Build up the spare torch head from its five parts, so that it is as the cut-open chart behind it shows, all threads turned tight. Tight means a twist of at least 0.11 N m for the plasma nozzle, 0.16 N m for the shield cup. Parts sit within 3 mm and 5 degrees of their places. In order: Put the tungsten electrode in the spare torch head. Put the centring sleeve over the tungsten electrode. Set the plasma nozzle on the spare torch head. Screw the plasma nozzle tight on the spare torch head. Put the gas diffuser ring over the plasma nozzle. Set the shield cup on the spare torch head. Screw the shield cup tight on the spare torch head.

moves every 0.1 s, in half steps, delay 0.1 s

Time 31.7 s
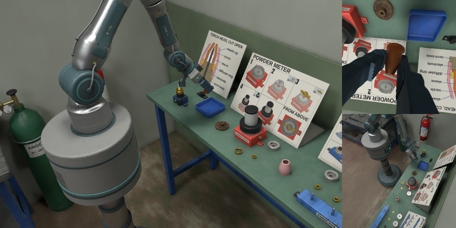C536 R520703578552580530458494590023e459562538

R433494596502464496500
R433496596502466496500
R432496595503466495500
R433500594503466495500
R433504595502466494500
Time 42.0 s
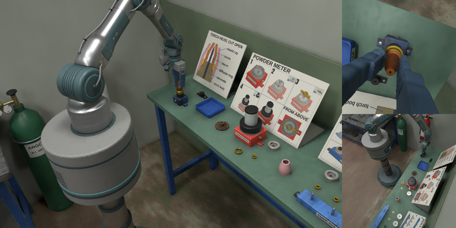C536 R488729623499600499463500593024e455591572

R511498498501618498500
R511498495500618498500
R510498493500618498500
R508498491500618500500
R507498489500618500500
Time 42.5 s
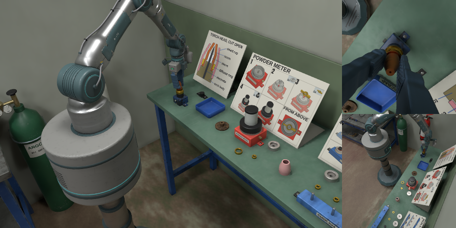C536 R491729623499600500568500573024e456591571

R505498487500620500500
R502498487498620499500
R499498487497618501500
R496498487500610502500
R495498492500570500500
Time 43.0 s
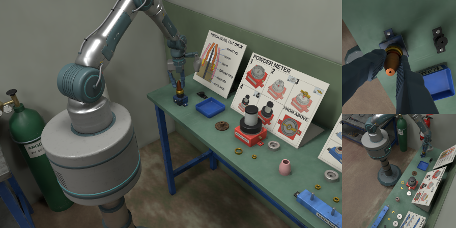C536 R492730620500600500596500473024e457590570

hold
hold
hold
R497498499501500502512
hold
hold
